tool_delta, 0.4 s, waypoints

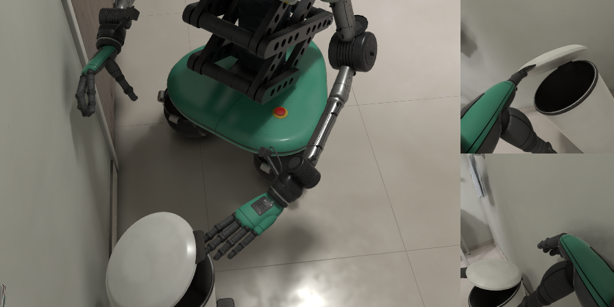R -276 958 841, 37 59 -72, -71 -33 -62, 96, tips 15 -12 123, 21 106 124, 4 106 125, -13 107 122, -28 104 102. L 9 1142 588, -32 91 -24, 74 40 54, 96, tips 15 12 123, 27 -144 96, 4 -152 103, -17 -136 107, -33 -115 94. Camera 1559, 0 81 59, 100 0 0

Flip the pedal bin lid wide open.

R500500500 L530415457504501502500t500500500i498503505r500500500l500500499
